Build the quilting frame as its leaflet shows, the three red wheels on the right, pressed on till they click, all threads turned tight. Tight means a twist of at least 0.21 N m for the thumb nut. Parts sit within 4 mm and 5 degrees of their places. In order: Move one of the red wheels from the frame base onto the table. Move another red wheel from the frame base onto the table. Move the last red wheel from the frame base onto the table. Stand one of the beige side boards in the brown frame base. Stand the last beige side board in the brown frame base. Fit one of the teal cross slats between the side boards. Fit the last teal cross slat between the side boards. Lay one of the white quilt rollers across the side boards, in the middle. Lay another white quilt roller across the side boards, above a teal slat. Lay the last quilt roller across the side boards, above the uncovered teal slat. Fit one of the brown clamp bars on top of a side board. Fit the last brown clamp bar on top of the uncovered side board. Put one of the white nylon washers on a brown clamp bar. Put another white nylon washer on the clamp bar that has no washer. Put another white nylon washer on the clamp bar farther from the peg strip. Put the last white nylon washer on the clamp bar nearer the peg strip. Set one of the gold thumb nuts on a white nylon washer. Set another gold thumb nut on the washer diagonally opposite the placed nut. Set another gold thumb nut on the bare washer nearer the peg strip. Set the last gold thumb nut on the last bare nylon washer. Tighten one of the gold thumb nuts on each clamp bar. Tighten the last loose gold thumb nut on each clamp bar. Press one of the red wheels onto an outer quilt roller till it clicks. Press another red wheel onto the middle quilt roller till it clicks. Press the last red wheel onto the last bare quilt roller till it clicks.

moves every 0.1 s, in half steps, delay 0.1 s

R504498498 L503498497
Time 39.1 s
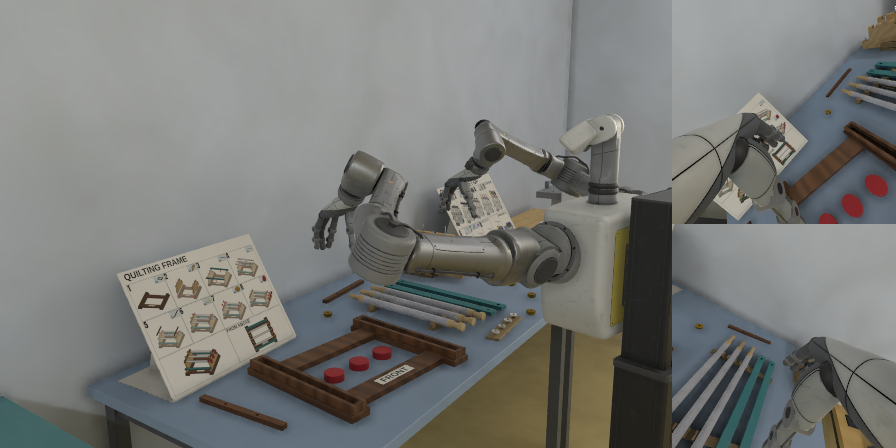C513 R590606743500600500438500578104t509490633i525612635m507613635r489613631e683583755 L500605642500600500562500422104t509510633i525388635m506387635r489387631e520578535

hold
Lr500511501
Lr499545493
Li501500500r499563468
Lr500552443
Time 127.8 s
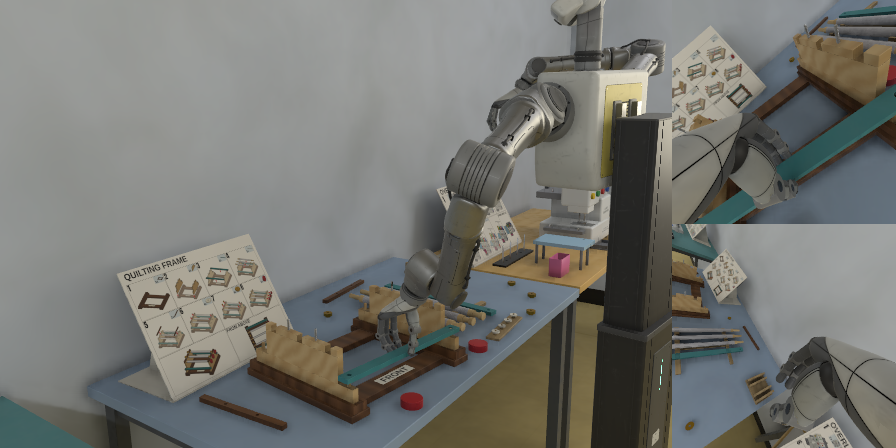C513 R646552826501600500400501508031t515527634i525574636m506574636r489574631e748494786 L536662616509599491570488429026t515473634i525431635m507431635r489432631e565546544

L502502499t500483496
L502510499502500499500t500483496
L502514499t500483496
L501512497t500483496
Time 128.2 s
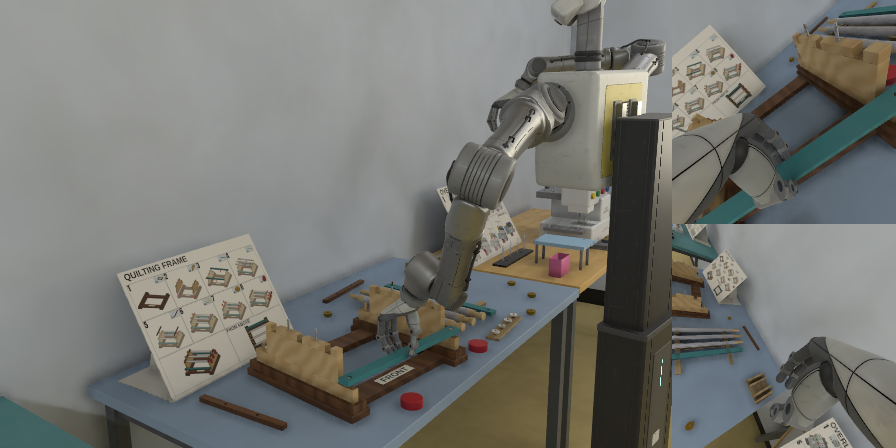C513 R646552826501600500400501508031t515527634i525574636m506574636r489574631e748494786 L536663616509599492570488429026t515473634i525431635m507431635r489432631e566547544

L501508497t500483496
L502502499t500483496
Lt500483496
Lt500483496
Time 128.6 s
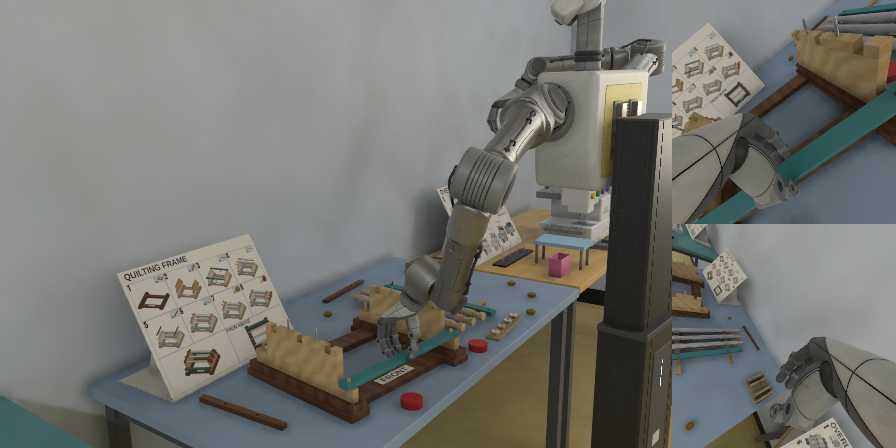C513 R646552826501600500400501508031t515527634i525574636m506574636r489574631e748494786 L536665616509599492570488429026t515473634i525431635m507431635r489432631e567549544

Lt500483496
Lt500483496
Lt500483496
Lt500483496
Lt500483496
Lt500483496
Lt500483496
Lt500483496
L502500499t500487497i499508498m500503499r500502499
Lt500496499i500503499m500501499r500501500
Lt500501500i500499500m500499500r500499500
L502498499
Li500499500m500499500r500499500
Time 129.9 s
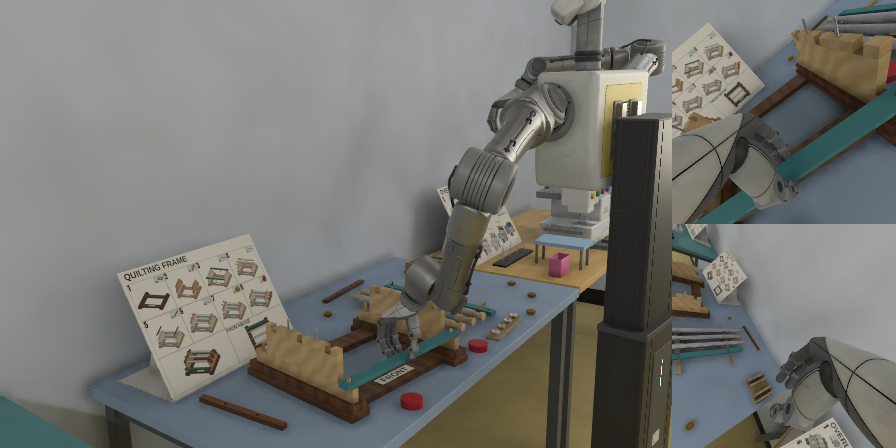C513 R646552826501600500400501508031t515527634i525574636m506574636r489574631e748494786 L536665616509599492570488429028t514474634i525431635m507430635r489431632e567549544

Lt500501500i500499500m500499500r500499500
Lt500503500i500497500m500497500r500497500
Lt499506500i500492500m500492500r500492500
Lt499505500i500492500m500492500r500490500
Lt500501500r500493500
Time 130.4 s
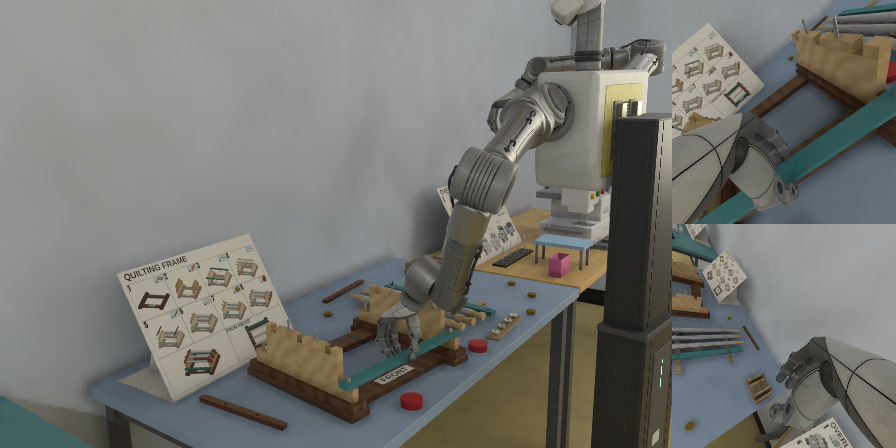C513 R646552826501600500400501508031t515527634i525574636m506574636r489574631e748494786 L536665616509599492570488429036t514478634i525426635m507426635r489427632e567549544

L502490499t500498500
L502472499
L496452506500504500500
L487436521500512500500
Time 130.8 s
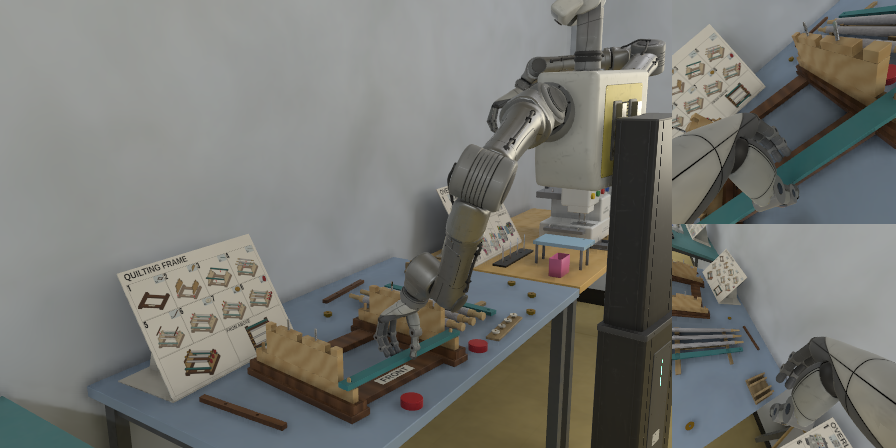C513 R646552826501600500400501508031t515527634i525574636m506574636r489574631e748494786 L536664617509599492570488429042t514479634i525421635m507420635r489420632e566547544

L476426540500520500500e431422531
L469424561500524500500e418422547
L468428574499526498500e423434554
L474434582499528498500
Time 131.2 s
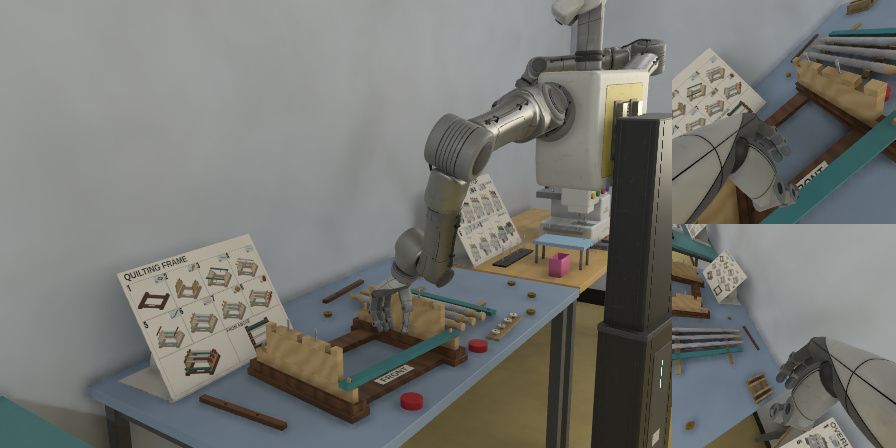C513 R646552826501600500400501508031t515527634i525574636m506574636r489574631e748494786 L532648624508599491561488421042t514478634i525421635m507420635r489420632e554533549

L480440586500528500500
L485446593500528500500
L491454597498528501500
L497462601498528501500
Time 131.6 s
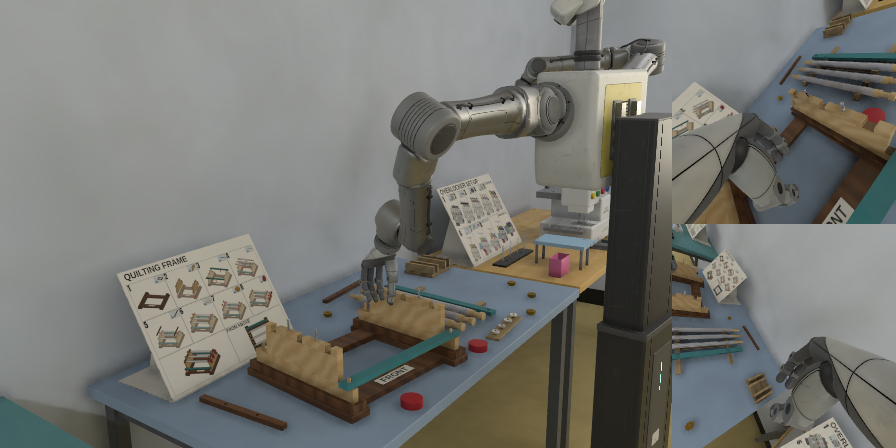C513 R646552826501600500400501508031t515527634i525574636m506574636r489574631e748494786 L526636643507599489544487411042t514478634i525421635m507420635r489420632e541525560

L503468605500528500500
L510474606500528500500
L517482608500528500500
L522490606500526500500
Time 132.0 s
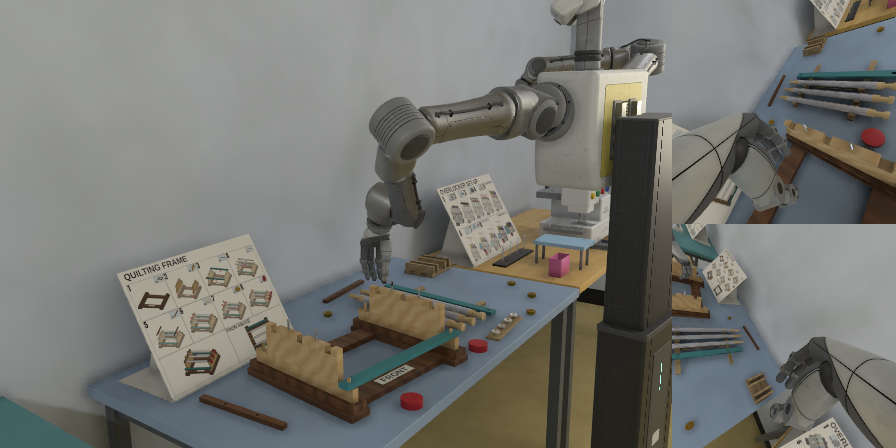C513 R646552826501600500400501508031t515527634i525574636m506574636r489574631e748494786 L526630661505599487527486405042t514478634i525421635m507420635r489420632e531529572

L529496605500526500500
L532502604500528500500
L538506601500528500500
L541512600501528502500
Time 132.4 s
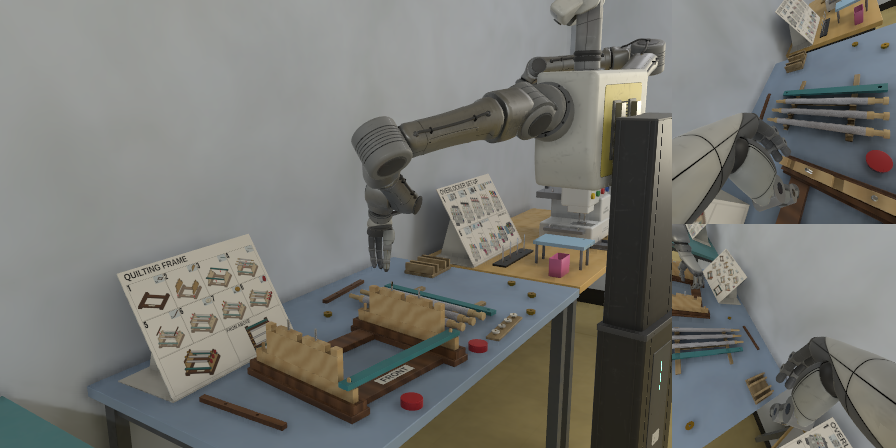C513 R646552826501600500400501508031t515527634i525574636m506574636r489574631e748494786 L530629684502599485508485401042t514478634i525421635m507420635r489420632e522539589

L546516596501528502500
L550522594500528500500
L553524591500526500500e489538609
L555528590501526502500
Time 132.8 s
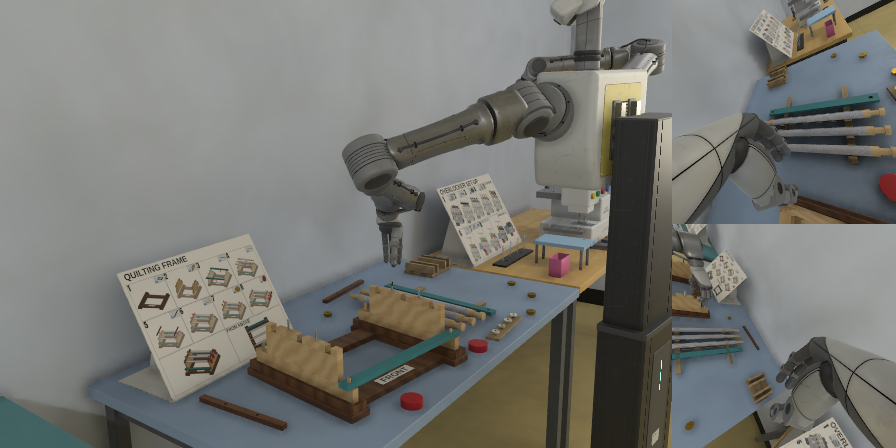C513 R646552826501600500400501508031t515527634i525574636m506574636r489574631e748494786 L540633707498599485485484402042t514478634i525421635m507420635r489420632e518549610

L555532585501526502500
L558536582500528500500
L561538579502528499500
L562540576503528501500
